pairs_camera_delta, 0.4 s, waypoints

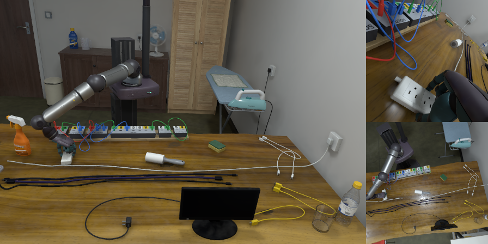R -636 178 1534, -7 90 43, 97 -3 23, 29, tips 15 15 125, 16 74 125, 6 45 62, -10 42 56, -22 42 51. Base. Camera 1647, 7 -90 -43

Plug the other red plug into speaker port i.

position x=+0 y=+2 z=+1 grip=-15 thumb thumb_x=+1 thumb_y=+21 thumb_z=-4 index index_x=+2 index_y=-21 index_z=-5 middle middle_x=+0 middle_y=+0 middle_z=+0 ring ring_x=+0 ring_y=+0 ring_z=+0 little little_x=+1 little_y=-1 little_z=+1
